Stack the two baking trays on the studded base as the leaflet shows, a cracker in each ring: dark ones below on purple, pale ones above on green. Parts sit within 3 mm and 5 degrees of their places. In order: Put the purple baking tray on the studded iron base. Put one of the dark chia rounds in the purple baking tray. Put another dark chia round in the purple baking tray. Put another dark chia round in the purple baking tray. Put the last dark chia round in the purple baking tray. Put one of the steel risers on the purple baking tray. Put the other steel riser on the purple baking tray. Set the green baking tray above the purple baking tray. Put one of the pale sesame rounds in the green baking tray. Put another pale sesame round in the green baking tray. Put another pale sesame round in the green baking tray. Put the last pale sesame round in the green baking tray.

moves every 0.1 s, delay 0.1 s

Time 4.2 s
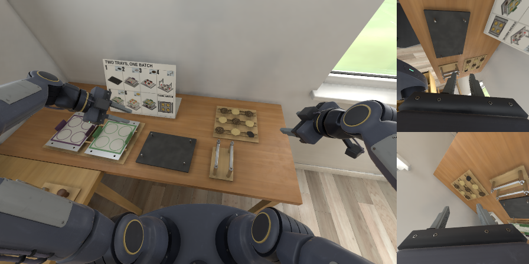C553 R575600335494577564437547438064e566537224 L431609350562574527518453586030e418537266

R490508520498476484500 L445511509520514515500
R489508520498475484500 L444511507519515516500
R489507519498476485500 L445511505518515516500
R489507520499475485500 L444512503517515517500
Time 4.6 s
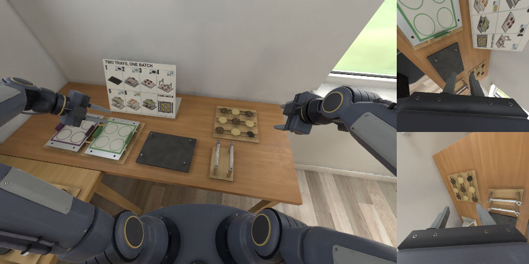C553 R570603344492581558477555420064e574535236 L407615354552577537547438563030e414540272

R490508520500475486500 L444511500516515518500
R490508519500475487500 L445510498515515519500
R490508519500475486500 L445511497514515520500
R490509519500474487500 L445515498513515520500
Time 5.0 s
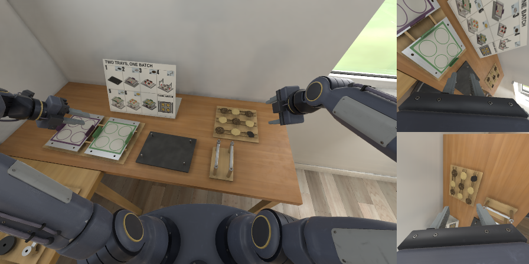C553 R566607352488584554516555418064e577534246 L385619355542579544572441538030e410543275

R489509519501473488500 L447519501512515520500
R490510518502473488500 L451525506510516521500
R490511518502473488500 L456532510509516522500
R490511518502474489500 L465538516508516522500
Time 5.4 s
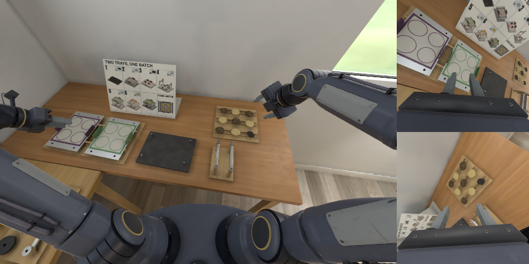C553 R561612362484586548561547436064e581535262 L359630356527582550594466505030e399553283

R490512518502473489500 L473543521506515522500
R491513518503472490500 L484544524504513519500
R491514517504472490500 L492544525503510515500
R491514516504473491500 L500534522502505508500
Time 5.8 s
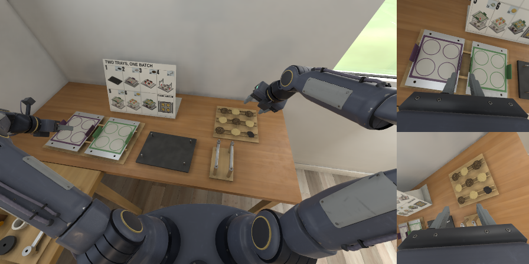C553 R557618371479588543588536470064e583538274 L349649365514584552598494483030e393564290

R492515515504473491500 L503525516501502504500
R492517514505473492500 L504512509
R492518514506472492500
R494518513506472493500
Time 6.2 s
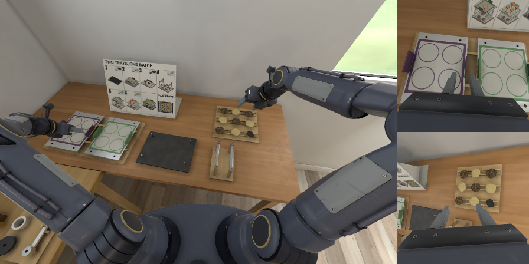C553 R552625378473588539596524511064e586544285 L349658371511584553598500479030e392569294

R494519511506472493500 L501499499
R494521510507472494500
R494523508508472494500
R495527507508473495500
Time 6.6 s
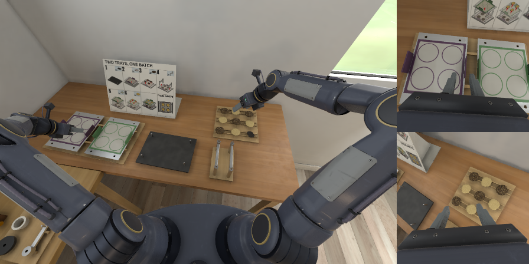C553 R549634383466588534585512552064e591552295 L349658371511584553598500479030e392569294

R496530506508474495500
R498529504506482497500
R499526501504490498500
R500515500502496499500
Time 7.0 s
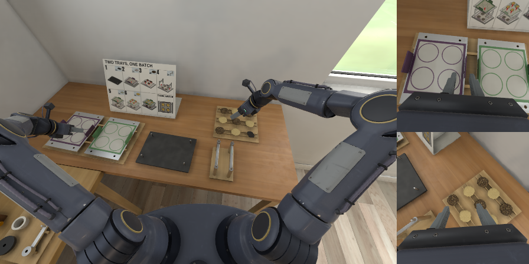C553 R547647385461587531564501577064e595561302 L349658371511584553598500479030e391569294

hold
R501499499
R500499498500500500500
hold
